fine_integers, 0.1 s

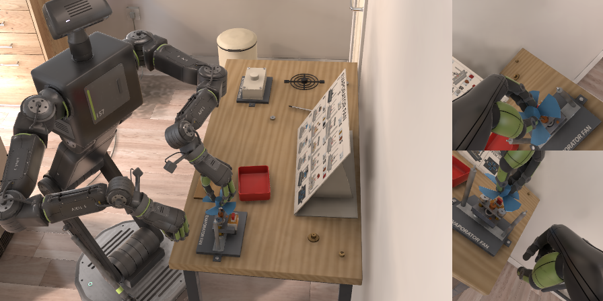R 543 -217 980, 8 5 -100, 84 54 9, 4, tips 15 33 124, 16 61 125, 6 44 74, -10 40 66, -22 39 60. L 571 -65 1015, 0 -1 -100, -97 -23 0, 14, tips 15 -33 124, 24 -62 125, 6 -62 125, -10 -43 56, -22 -42 51. Base. Camera 1350 -926 2193, -49 58 -65, 80 60 -7
54309,-21699,98021,14846,27083,1245,430,1492,3311,12449,1575,6108,12530,612,4374,7427,-961,4014,6617,-2155,3884,5965,57119,-6485,101467,24627,-19425,49,1364,1515,-3310,12415,2447,-6161,12539,594,-6186,12490,-1049,-4312,5580,-2201,-4187,5099,0,0,0

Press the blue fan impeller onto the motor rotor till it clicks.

54298,-21635,98026,14845,27090,1237,418,1513,3353,12430,1566,6087,12523,577,4307,7373,-963,4005,6612,-2114,3894,5908,56958,-6433,100247,24481,-19484,92,43,1680,-4704,11999,2298,-5393,12311,636,-5526,12223,-1072,-4345,5557,-2160,-4183,5099,4,3,2
